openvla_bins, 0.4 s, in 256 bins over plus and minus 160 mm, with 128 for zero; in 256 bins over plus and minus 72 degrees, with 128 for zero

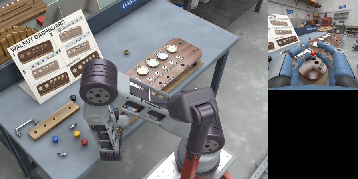R -53 55 1377, 12 -71 70, 99 7 -10, 20, tips 19 -18 146, 18 18 146, -18 16 149, -18 -16 149. Base. Camera 1184, 0 -67 -74

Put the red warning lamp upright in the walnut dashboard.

133 128 136 130 124 126 39 128 128 128 128 128 128 128 128 128 128 128 128 128 128 128
